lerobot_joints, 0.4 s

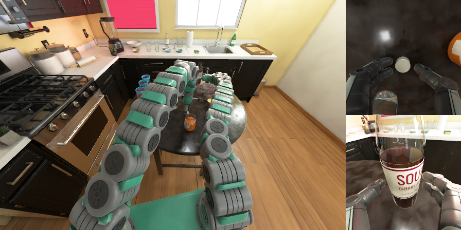R joints 3 27 16 3 62 17 12, 1012 -476 76, 91 24 -34, 26 -97 0, 75, tips 0 -46 146, 12 46 147, -12 47 147. L joints -42 19 3 8 -3 30 11, 618 -239 25, 0 0 -100, -89 46 0, 43, tips 0 31 146, 12 -29 147, -12 -29 147. Camera 30 -17 590, 70 -14 -70, -20 -98 0
{"right_j1.pos": 3.1, "right_j2.pos": 27.2, "right_j3.pos": 16.4, "right_j4.pos": 2.5, "right_j5.pos": 62.3, "right_j6.pos": 17.3, "right_j7.pos": 12.5, "right_grip.pos": 59, "right_thumb_x.pos": 0.0, "right_thumb_y.pos": -45.7, "right_thumb_z.pos": 145.7, "right_index_x.pos": 11.5, "right_index_y.pos": 45.9, "right_index_z.pos": 146.6, "right_middle_x.pos": -11.5, "right_middle_y.pos": 46.6, "right_middle_z.pos": 147.0, "left_j1.pos": -42.5, "left_j2.pos": 19.3, "left_j3.pos": 2.6, "left_j4.pos": 7.8, "left_j5.pos": -2.8, "left_j6.pos": 30.3, "left_j7.pos": 10.8, "left_grip.pos": 34, "left_thumb_x.pos": 0.0, "left_thumb_y.pos": 30.7, "left_thumb_z.pos": 145.6, "left_index_x.pos": 11.5, "left_index_y.pos": -29.0, "left_index_z.pos": 146.6, "left_middle_x.pos": -11.5, "left_middle_y.pos": -29.0, "left_middle_z.pos": 146.6}

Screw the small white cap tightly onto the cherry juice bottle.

{"right_j1.pos": 4.7, "right_j2.pos": 28.0, "right_j3.pos": 14.8, "right_j4.pos": 1.6, "right_j5.pos": 63.0, "right_j6.pos": 17.0, "right_j7.pos": 14.6, "right_grip.pos": 61, "right_thumb_x.pos": 0.0, "right_thumb_y.pos": -46.9, "right_thumb_z.pos": 145.8, "right_index_x.pos": 11.5, "right_index_y.pos": 46.7, "right_index_z.pos": 146.6, "right_middle_x.pos": -11.5, "right_middle_y.pos": 46.8, "right_middle_z.pos": 147.0, "left_j1.pos": -42.4, "left_j2.pos": 19.3, "left_j3.pos": 2.6, "left_j4.pos": 8.2, "left_j5.pos": -2.7, "left_j6.pos": 29.8, "left_j7.pos": 10.8, "left_grip.pos": 34, "left_thumb_x.pos": 0.0, "left_thumb_y.pos": 31.0, "left_thumb_z.pos": 145.1, "left_index_x.pos": 11.5, "left_index_y.pos": -30.0, "left_index_z.pos": 146.2, "left_middle_x.pos": -11.5, "left_middle_y.pos": -30.0, "left_middle_z.pos": 146.2}
